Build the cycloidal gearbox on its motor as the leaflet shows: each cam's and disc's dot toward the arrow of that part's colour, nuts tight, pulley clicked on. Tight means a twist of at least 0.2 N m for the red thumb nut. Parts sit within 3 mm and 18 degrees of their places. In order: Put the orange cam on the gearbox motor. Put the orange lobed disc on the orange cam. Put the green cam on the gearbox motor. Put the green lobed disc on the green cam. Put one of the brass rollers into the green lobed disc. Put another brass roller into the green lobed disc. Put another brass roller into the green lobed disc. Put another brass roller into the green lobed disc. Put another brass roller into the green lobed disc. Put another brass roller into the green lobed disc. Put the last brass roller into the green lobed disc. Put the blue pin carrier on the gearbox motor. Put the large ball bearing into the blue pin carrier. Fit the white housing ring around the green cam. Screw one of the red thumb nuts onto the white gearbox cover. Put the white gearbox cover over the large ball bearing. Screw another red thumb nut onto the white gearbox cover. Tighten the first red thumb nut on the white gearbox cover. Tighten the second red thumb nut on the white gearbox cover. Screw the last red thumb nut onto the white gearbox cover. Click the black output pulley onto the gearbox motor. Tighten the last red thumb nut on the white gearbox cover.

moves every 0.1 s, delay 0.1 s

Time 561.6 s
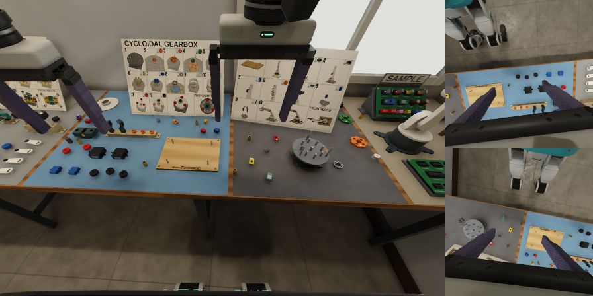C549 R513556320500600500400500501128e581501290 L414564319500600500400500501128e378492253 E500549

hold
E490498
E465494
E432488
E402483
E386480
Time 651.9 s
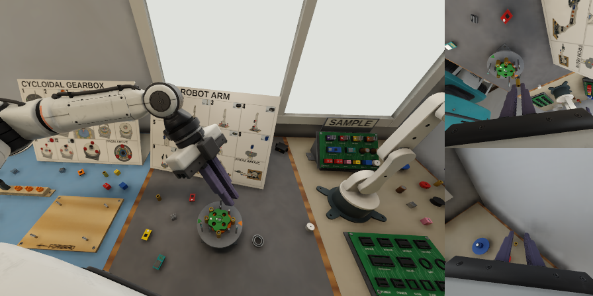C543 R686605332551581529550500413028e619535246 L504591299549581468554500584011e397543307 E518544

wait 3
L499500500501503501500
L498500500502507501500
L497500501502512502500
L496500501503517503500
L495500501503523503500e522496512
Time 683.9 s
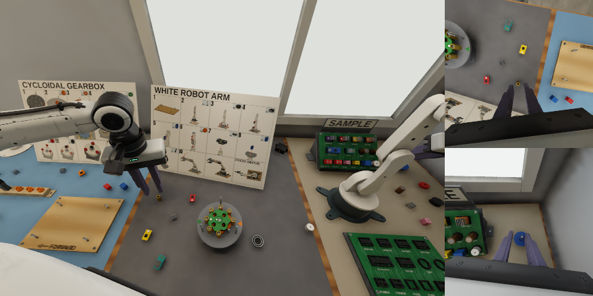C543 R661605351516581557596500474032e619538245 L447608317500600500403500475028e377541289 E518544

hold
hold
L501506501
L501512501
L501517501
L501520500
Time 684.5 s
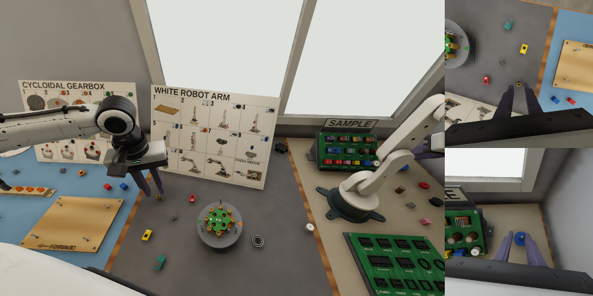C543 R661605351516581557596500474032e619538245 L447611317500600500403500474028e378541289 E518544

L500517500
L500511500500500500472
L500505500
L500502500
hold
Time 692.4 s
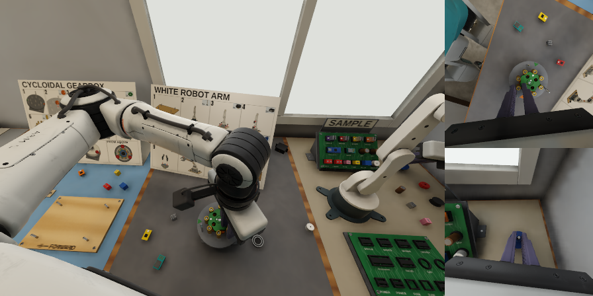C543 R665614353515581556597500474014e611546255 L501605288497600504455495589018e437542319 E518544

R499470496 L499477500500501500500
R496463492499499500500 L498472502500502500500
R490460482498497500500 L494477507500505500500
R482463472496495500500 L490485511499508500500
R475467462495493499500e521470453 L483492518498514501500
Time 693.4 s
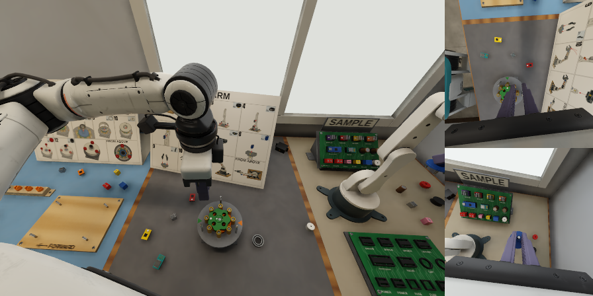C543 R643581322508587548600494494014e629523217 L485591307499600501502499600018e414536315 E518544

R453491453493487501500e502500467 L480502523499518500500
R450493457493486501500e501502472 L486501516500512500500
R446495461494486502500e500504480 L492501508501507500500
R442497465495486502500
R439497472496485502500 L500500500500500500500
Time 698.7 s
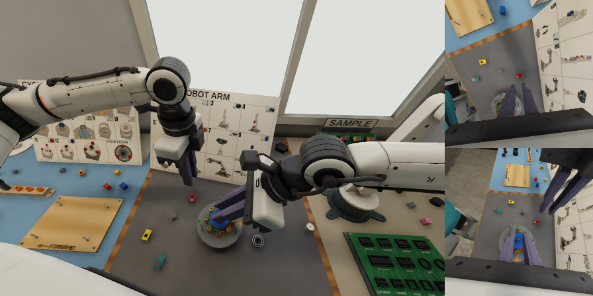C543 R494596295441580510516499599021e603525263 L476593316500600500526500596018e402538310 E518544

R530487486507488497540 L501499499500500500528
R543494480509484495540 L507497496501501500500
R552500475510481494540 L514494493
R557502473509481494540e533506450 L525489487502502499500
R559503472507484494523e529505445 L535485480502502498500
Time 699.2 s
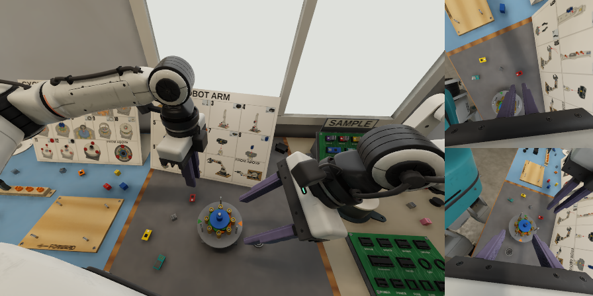C543 R513589286445583509492484598085e617525247 L479592315500600501527499596026e405537312 E518544

R560502475504488493500 L543485471501501497500
R562501480502490493500 L548489466501500496500
R564501489501491492500 L550500463500499497500
R565501497500492491500 L550511462499498499500
R566501503500492491500 L545520468498499502500
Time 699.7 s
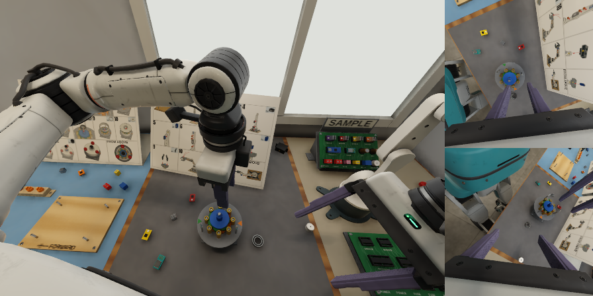C543 R547590274454589505467478592108e630529217 L503586299505600503528495596046e429534319 E518544

R567501505500492491500e501499483 L537527475497499503500
R567502504499491490500e501498488 L526534484498499503500
R567503502499491490500e500499492 L515537491
R567506499499492491500 L507531496499500500500
R566508497500493491500 L502522499
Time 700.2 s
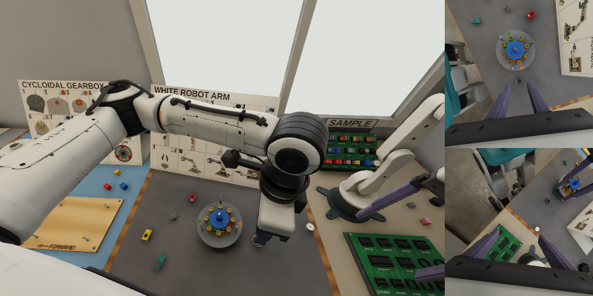C543 R583590276468595498449485585108e631529207 L521602286500600501526499596046e453541318 E518544

R566510498501493492500 L500511500
R566512500502493492500
R566512503502494492500
R566512506502495493500 L500500500
R566511509502498493500
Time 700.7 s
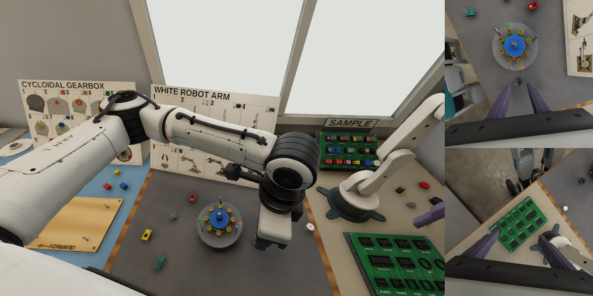C543 R618595275481598497437490577108e631532202 L521607286500600500526500597046e453544317 E518544

R566511510501501492500e500497516
R566510511500506491500e499495520
R564509512500510491500
R555511511501512492500
R545513508501511493500
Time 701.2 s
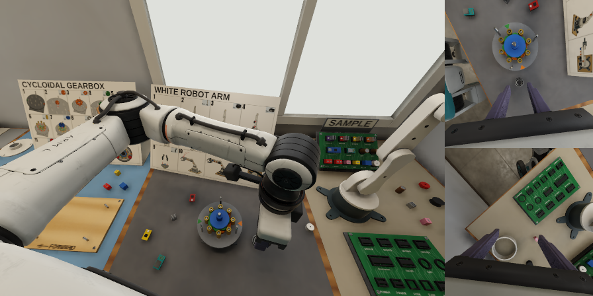C543 R653601280493600499440496580108e631531211 L521608286500600500526500596046e453544317 E518544

R530514506500508494500
R516513504
R507509502500502498500
R503503501
hold
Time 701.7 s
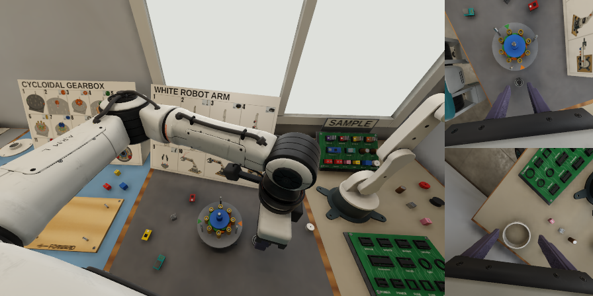C543 R667607283499600500450500587108e630533218 L521608286500600500526500596046e453544317 E518544

hold
hold
hold
L500508500
L500517501
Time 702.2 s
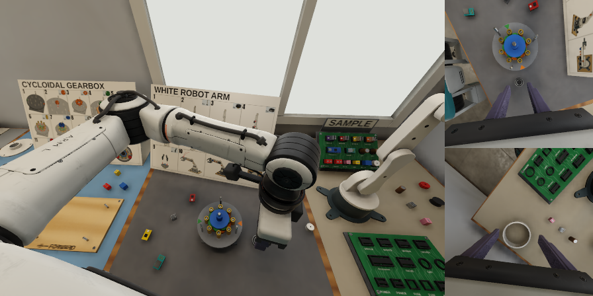C543 R667607283500600500450500587108e630533218 L521608286500600500526500596046e453544317 E518544

L500524502
L500527501
L500523500
L500515500500500500460
L500507500500500500460
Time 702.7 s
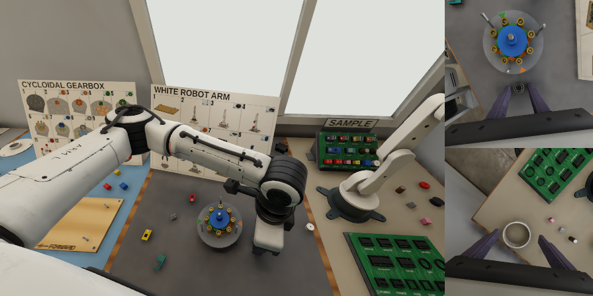C543 R667607283500600500450500587108e630533218 L521620286500600500526500596046e453550316 E518544

L500502500500500500460
hold
L500500500500500500471
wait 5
L500492500e502492501
L500483500
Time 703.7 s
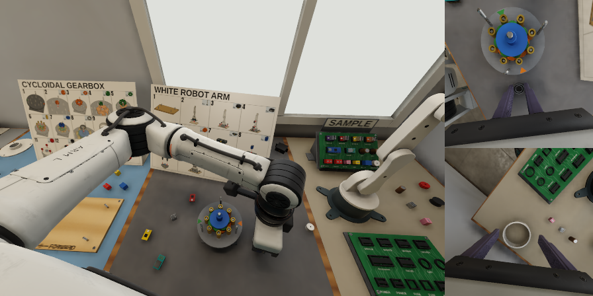C543 R667607283500600500450500587108e630533218 L521621286500600500526500596029e452551316 E518544

L501470500
L502460500
L502455499500501499500
L499455499
L486459502500500499500
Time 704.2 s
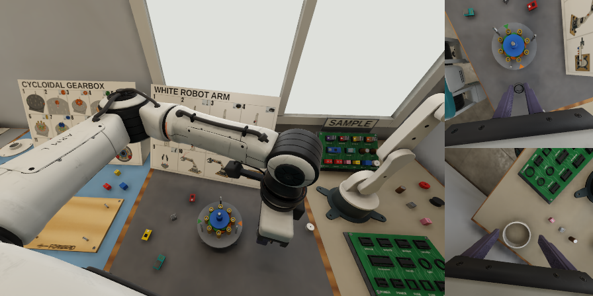C543 R667607283500600500450500587108e630533218 L522604286501600500527500596029e453542318 E518544

L471465505500500499500
L460476509
L455487512500501502500
L459502515500502503500
L467514515499503503500
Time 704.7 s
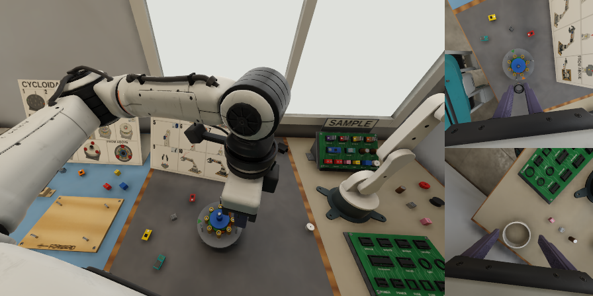C543 R667607283500600500450500587108e630533218 L506587290502600501528499596029e437535319 E518544

L479518510499503502500
L490517505e487505498
L498510502e497501499
L500503500
hold
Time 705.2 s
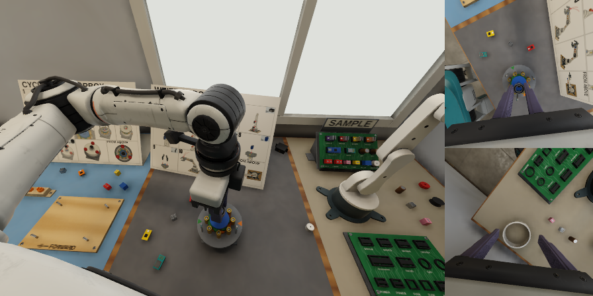C543 R667608283500600500450500587108e630533218 L496595294500600500531500595029e425539318 E518544

hold
hold
hold
hold
R505505501e499506504 L500504501
R510511502 L501507501
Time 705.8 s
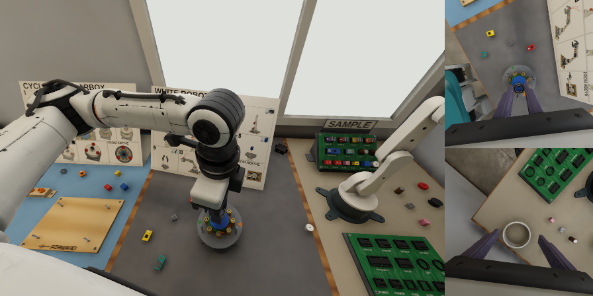C543 R668608283500600500450500587108e630533218 L496596294500600500531500595029e425540318 E518544

R509519502 L501508500
R505524501 L500508500
R502522500 L500510500
R500515500 L500511500
R500507500 L500512500
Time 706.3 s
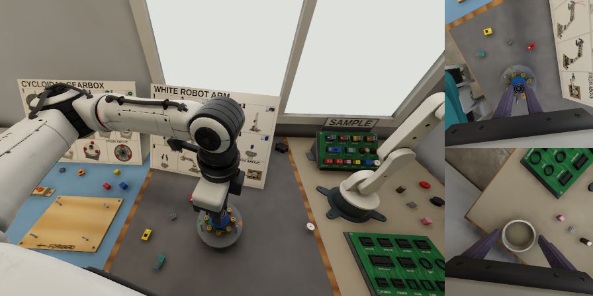C543 R671617283500600500450500587108e629537223 L496600294500600500531500595029e425541318 E518544

L500510500
L500506500
hold
hold
R500500500500500500460 L499500500500500500510
R500500500500500500460 L499500500500500500507
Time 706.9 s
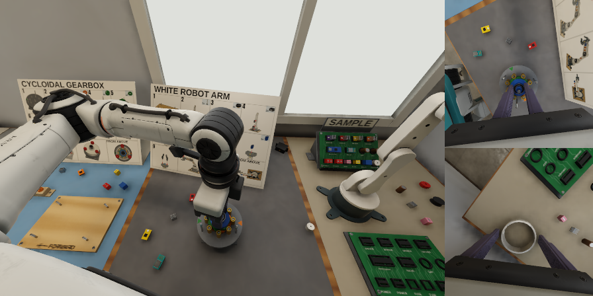C543 R671619283500600500450500587108e629537223 L496603294500600500531500595029e425544318 E518544

R500500500500500500460
R500500500500500500460
R500500500500500500490
R500500500500500500490
R500500500500500500490
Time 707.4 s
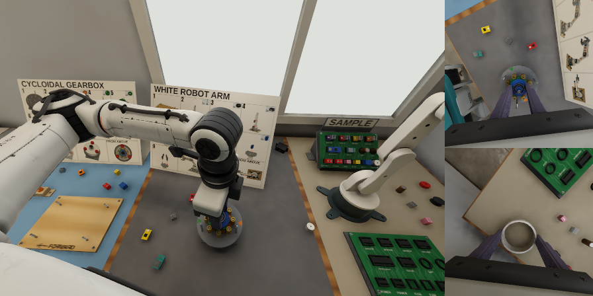C543 R671619283500600500450500587090e629537223 L496603294500600500531500595036e425544317 E518544

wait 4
R500492500 L501493500
R500483500 L500484500
R498471499 L498476500
R494462499500498500500 L496472501
R483457499500494500500 L488476504
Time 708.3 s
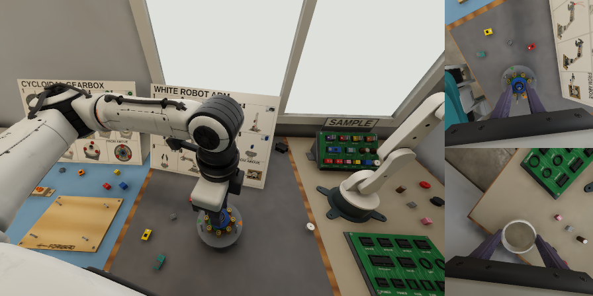C543 R671611283500600500450500587090e629535221 L496597294500600500531500595036e425540318 E518544

R470458498499490501500 L479485507
R455464498499486502500 L467495510
R445472498498483502500 L457501514
R439480497498482502500 L449504516
R436485498499482503500e500494490 L446505516
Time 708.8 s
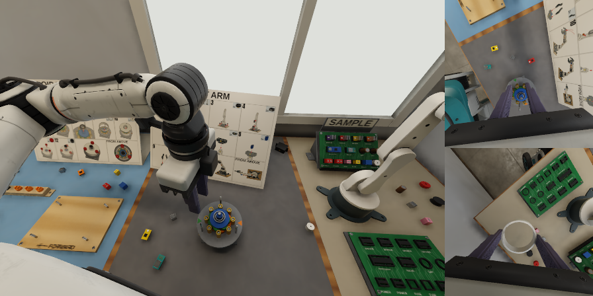C543 R652591283500600499433500574090e630529211 L481590299500600500531500595036e409538313 E518544

R434490498499483503500 L451504515e448499466
R434492499499485503500 L459503512e461496469
R434494500499487502500 L471502509
R434495501499490502500 L482502506
R434497502499492502500 L491501504
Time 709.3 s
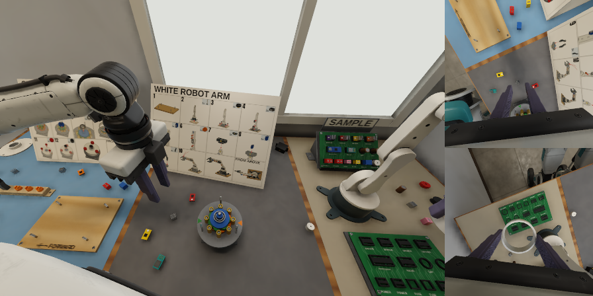C543 R617584282498600498414500551090e630526210 L457592306501600500531500595036e384538296 E518544

R434498503499494502500
R433498504
R433499505499500501500e488485539
R433500506499502501500
R433501506500504501500
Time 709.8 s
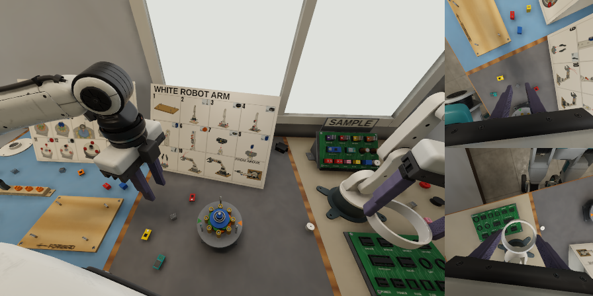C543 R581583283498600497410500544090e627521226 L455592307500600500531500595036e382538295 E518544

R433503506500507501500
R433503508500509500500e468487549
R433503508500511500500e461486549
R434504508500514500500e456488546
R434504509500516501500e452490542
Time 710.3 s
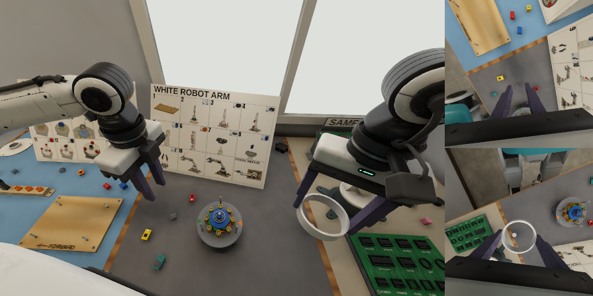C543 R545584287500600497417502556090e611514252 L455592307500600500531500595036e382538295 E518544

R433504510501518501500e447492538
R433505510502519501500e445492532
R435506509502519501500
R443508508502518501500
R454511506502515501500
